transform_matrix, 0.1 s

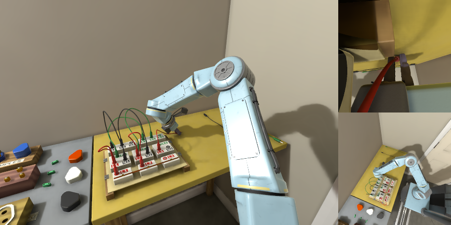R 603 -93 15, 11 -57 -82, 98 19 0, 10. Camera 0 198 426, 84 -35 -41, -39 -92 -4
matrix: -0.155 0.982 0.110 0.603 0.802 0.190 -0.566 -0.093 -0.577 0.000 -0.817 0.015; gripper: 0.010

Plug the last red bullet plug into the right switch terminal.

matrix: -0.143 0.986 0.080 0.598 0.860 0.164 -0.484 -0.092 -0.491 0.000 -0.871 0.046; gripper: 0.000
